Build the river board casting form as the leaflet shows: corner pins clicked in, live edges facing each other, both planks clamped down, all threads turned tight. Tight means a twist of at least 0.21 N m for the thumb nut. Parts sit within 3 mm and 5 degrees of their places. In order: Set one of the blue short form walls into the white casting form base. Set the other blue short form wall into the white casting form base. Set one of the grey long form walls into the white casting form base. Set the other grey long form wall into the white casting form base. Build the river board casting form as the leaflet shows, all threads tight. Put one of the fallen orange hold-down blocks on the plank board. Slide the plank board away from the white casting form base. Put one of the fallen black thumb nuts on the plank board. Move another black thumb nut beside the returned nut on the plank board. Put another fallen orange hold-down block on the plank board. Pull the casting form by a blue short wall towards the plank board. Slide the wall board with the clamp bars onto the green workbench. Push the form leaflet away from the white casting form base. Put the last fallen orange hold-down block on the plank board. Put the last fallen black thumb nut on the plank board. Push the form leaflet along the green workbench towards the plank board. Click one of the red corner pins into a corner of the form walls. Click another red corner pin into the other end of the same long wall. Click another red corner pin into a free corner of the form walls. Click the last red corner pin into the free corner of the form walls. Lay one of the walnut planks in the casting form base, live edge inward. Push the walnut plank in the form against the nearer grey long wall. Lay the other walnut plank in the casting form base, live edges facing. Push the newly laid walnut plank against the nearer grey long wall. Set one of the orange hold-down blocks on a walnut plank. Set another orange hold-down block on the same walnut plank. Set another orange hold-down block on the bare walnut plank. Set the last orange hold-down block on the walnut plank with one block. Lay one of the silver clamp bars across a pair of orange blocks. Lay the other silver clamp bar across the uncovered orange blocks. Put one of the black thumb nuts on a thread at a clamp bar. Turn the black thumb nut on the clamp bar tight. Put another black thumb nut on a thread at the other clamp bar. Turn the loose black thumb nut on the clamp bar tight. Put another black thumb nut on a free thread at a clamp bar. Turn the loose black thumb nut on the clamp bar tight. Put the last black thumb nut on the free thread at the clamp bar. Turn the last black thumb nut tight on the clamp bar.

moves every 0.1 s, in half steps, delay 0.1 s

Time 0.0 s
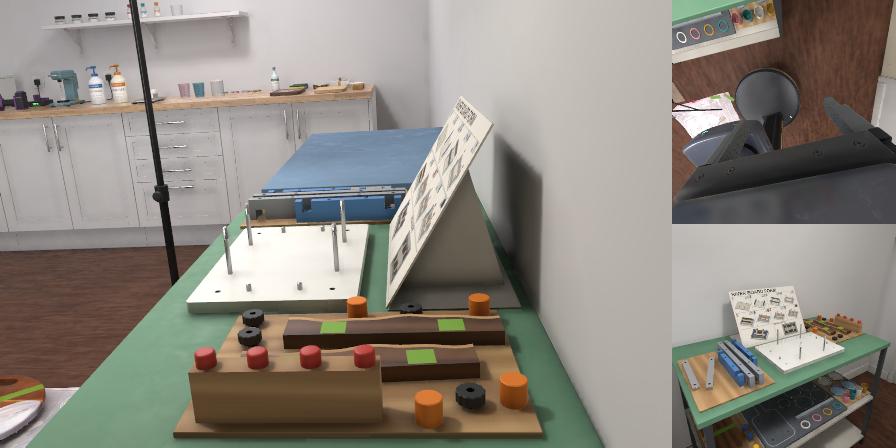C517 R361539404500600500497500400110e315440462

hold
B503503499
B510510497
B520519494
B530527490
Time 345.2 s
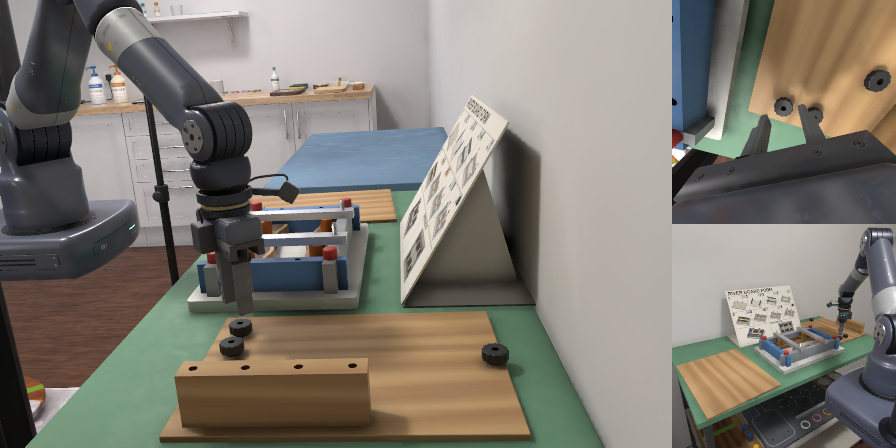C517 R462586439500600500552500415041e414471482

R498534504
R498530504
R499520502
R499512502
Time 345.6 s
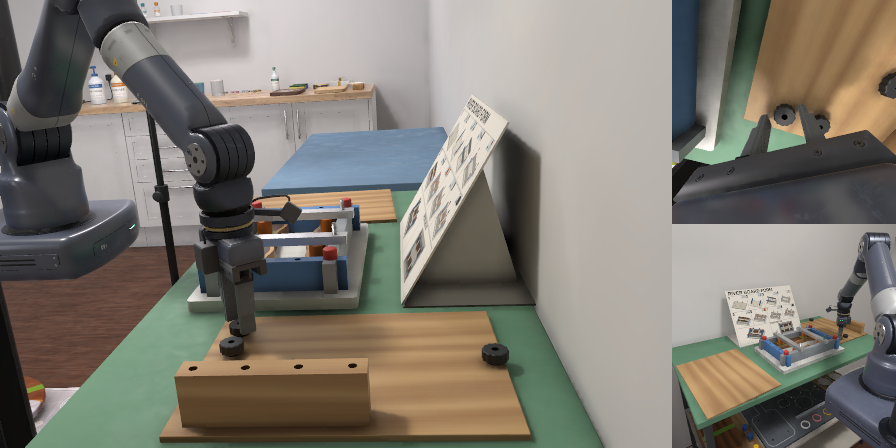C517 R462593439500600500552500415041e416475480

hold
hold
R497500501
hold
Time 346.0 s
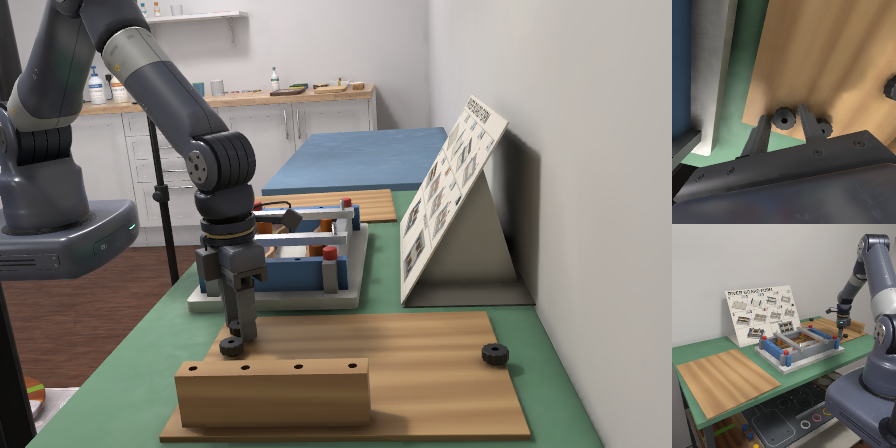C517 R462595439500600500552500415041e417476480

hold
R499498502500500500460
hold
hold
hold
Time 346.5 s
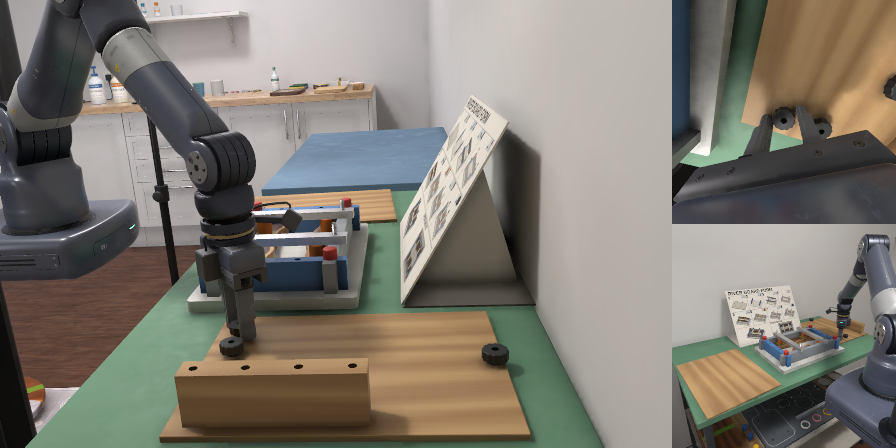C517 R462595439500600500552500415032e417476479

hold
hold
R498496504
R498486504
R499472506
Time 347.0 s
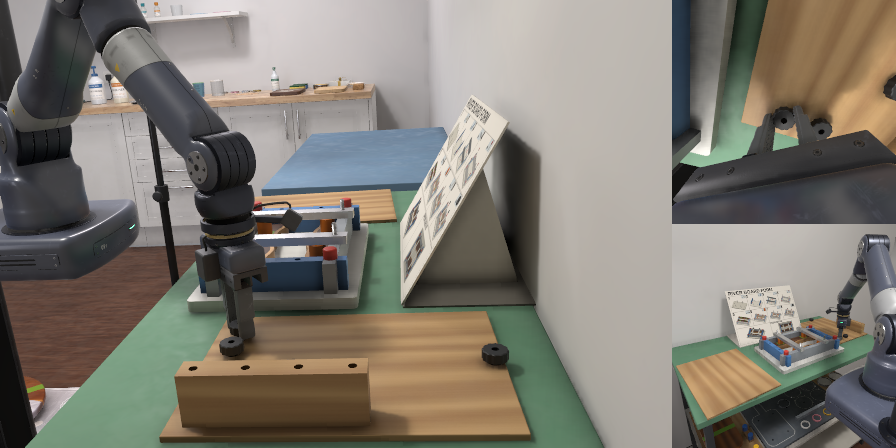C517 R462595439500600500552500415029e417476480

R497452523500496500500
R494438542500492500500
R493438566500488500500
R491446586500486500500
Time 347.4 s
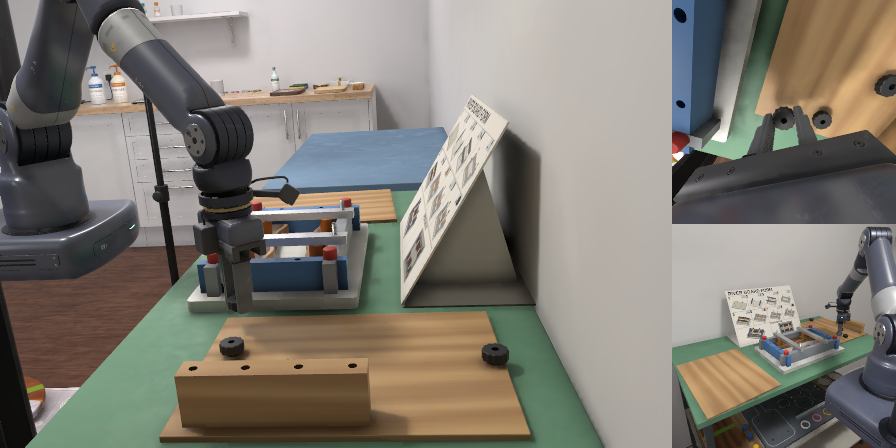C517 R462587442500600500554500416029e413469485

R492456597500484500500
R492466602500482500500
R490474601502482501500
R489476603502482501500
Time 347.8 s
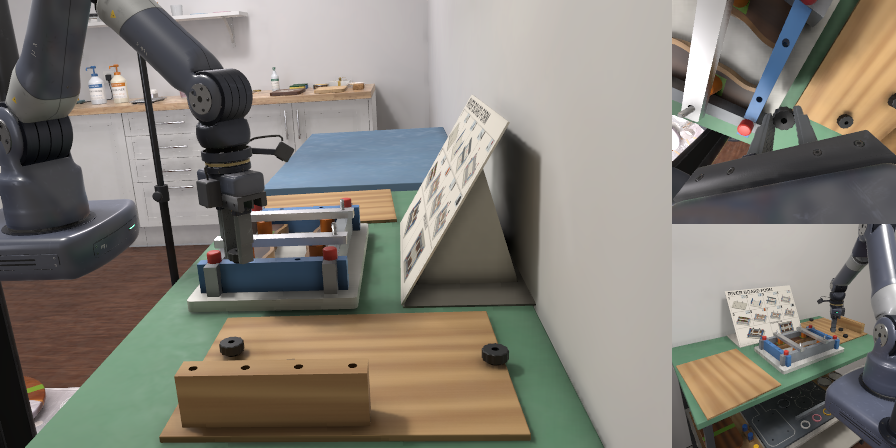C517 R461576463500600499564500423029e408458498

R489476603500482500500
R491476604501482498500
R491476604503482499500
R490478601502484501500
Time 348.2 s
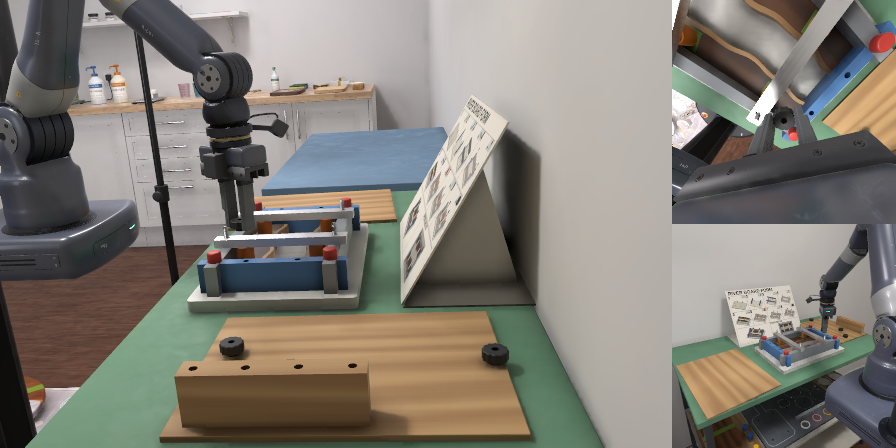C517 R459570486500600499574500433029e402451510

R489478603500484500500
R491478604500482500500
R492482602502482501500
R491490599502482501500
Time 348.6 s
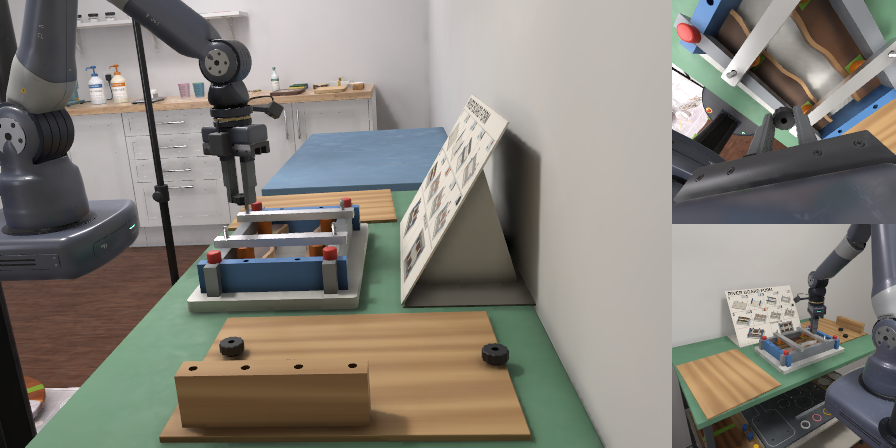C517 R457565507500600499582500443029e397447521

R492506584500486500500
R493520566500490500500
R497526541503492499500
R498524517
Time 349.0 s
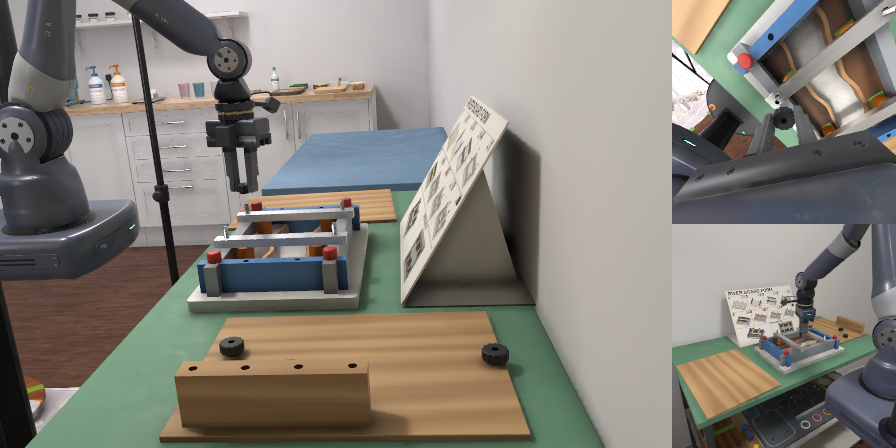C517 R455566526500600499588500453029e396446527

R497516505500500500500
R498506504
R498502504
hold
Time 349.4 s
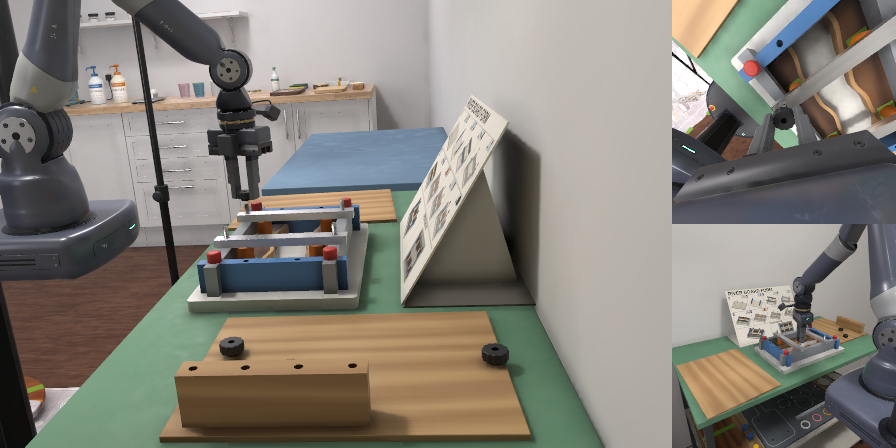C517 R455570528500600500589500454029e398447528

hold
hold
R499504502
R499508502
R499510502
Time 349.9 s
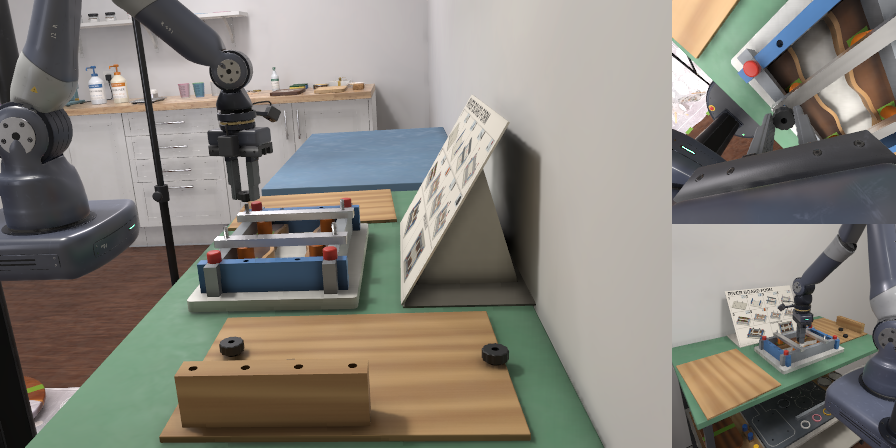C517 R455570528500600500589500454029e399447528

R498512504
R498514504
R498516504
R498514504
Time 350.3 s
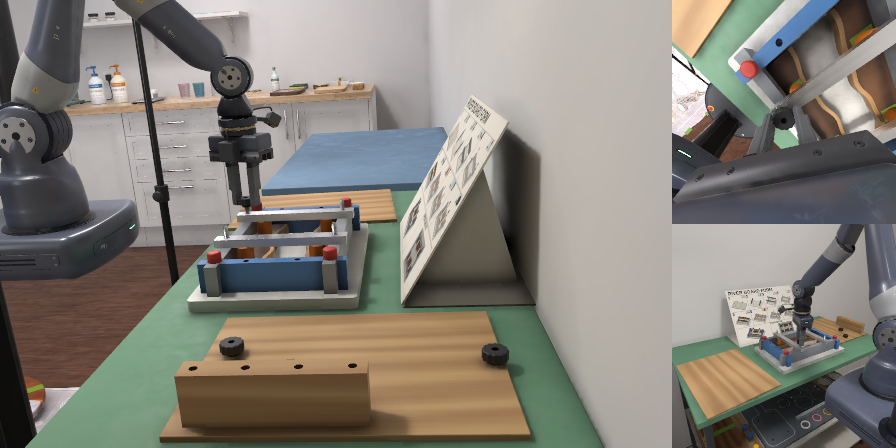C517 R455573528500600500589500454029e401448528

R498510504
R498506504
R498504504
hold
hold
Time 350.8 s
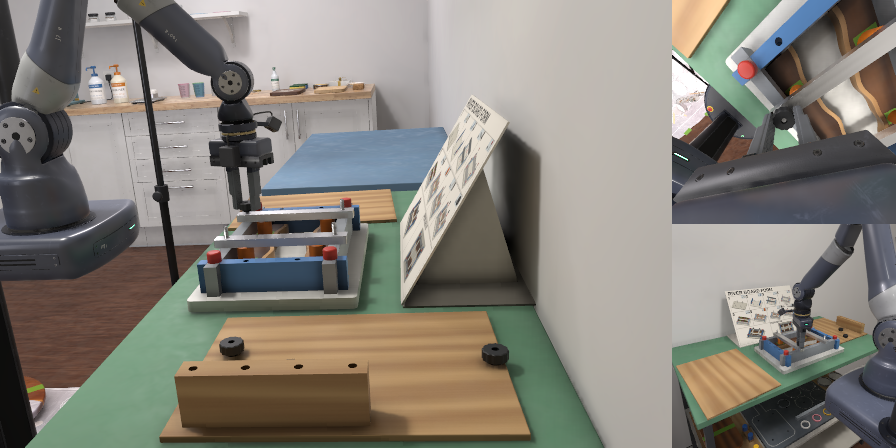C517 R455575528500600500589500454029e402449528

R498504504500544500500
R498504504500588500500
R498504504500604500500
R498504504500606500500
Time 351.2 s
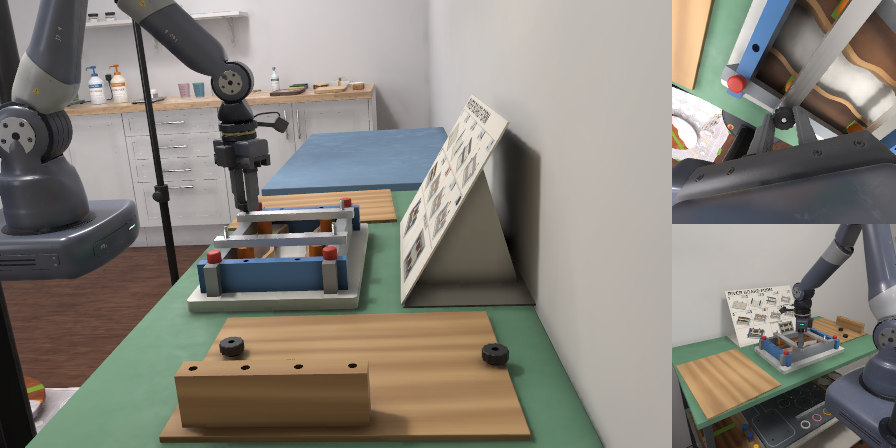C517 R455575528500600500562500422029e402449528

R498504504500608500500
R498504504500608500500
R498504504500604500500
R498504504500604500500
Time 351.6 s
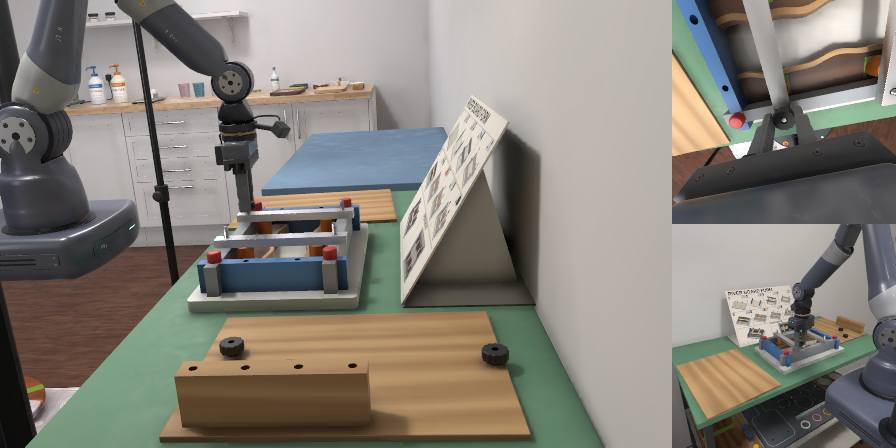C517 R455575528500600500488500401029e402449528

R498504504500608500500
R498504504500608500500
R498504504500608500500
R498504504500606500500
